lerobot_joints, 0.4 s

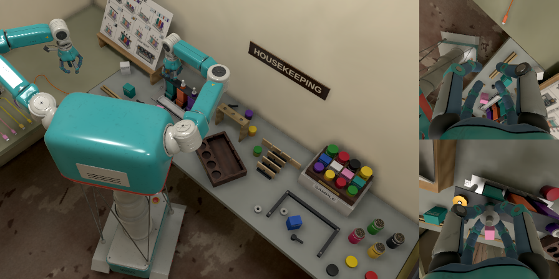R joints 86 33 -72 77 87 -86 -151, 533 -89 162, 6 4 -100, -84 -53 -7, 25, tips 0 -18 123, 20 0 123, 0 21 123, -19 0 123. L joints 103 88 -88 122 -69 85 106, 369 321 270, -1 -1 -100, 60 80 -1, 35, tips 0 24 123, 24 0 123, 0 -24 123, -24 0 123. Torso joints 429. Base. Camera -728 -468 1545, 55 8 -83, 19 -98 4
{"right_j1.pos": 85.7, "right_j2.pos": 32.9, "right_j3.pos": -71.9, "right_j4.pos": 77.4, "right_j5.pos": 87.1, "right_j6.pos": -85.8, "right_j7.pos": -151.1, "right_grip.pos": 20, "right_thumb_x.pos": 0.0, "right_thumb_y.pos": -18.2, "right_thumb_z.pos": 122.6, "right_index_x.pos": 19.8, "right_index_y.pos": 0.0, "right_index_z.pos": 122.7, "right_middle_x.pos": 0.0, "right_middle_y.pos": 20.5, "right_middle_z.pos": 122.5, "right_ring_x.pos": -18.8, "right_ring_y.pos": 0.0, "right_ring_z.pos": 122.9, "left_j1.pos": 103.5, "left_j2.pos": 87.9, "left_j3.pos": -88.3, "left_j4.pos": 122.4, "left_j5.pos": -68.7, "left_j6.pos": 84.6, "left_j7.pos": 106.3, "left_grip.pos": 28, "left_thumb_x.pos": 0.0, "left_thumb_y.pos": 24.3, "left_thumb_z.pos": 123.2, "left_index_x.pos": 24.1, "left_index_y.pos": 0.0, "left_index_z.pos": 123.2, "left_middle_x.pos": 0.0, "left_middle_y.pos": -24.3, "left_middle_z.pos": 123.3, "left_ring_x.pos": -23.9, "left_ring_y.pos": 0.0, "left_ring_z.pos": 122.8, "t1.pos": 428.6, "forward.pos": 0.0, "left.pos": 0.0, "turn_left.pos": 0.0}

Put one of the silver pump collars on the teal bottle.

{"right_j1.pos": 84.9, "right_j2.pos": 32.2, "right_j3.pos": -72.4, "right_j4.pos": 76.7, "right_j5.pos": 86.5, "right_j6.pos": -85.5, "right_j7.pos": -151.3, "right_grip.pos": 8, "right_thumb_x.pos": 0.0, "right_thumb_y.pos": -5.9, "right_thumb_z.pos": 116.8, "right_index_x.pos": 1.0, "right_index_y.pos": 0.5, "right_index_z.pos": 113.3, "right_middle_x.pos": 1.0, "right_middle_y.pos": 1.5, "right_middle_z.pos": 113.5, "right_ring_x.pos": 0.2, "right_ring_y.pos": 1.0, "right_ring_z.pos": 111.9, "left_j1.pos": 103.5, "left_j2.pos": 87.8, "left_j3.pos": -88.3, "left_j4.pos": 122.3, "left_j5.pos": -68.7, "left_j6.pos": 84.6, "left_j7.pos": 106.3, "left_grip.pos": 28, "left_thumb_x.pos": 0.0, "left_thumb_y.pos": 24.4, "left_thumb_z.pos": 123.2, "left_index_x.pos": 24.2, "left_index_y.pos": 0.0, "left_index_z.pos": 123.2, "left_middle_x.pos": 0.0, "left_middle_y.pos": -24.4, "left_middle_z.pos": 123.2, "left_ring_x.pos": -24.0, "left_ring_y.pos": 0.0, "left_ring_z.pos": 122.8, "t1.pos": 428.6, "forward.pos": -0.2, "left.pos": 0.0, "turn_left.pos": 0.0}
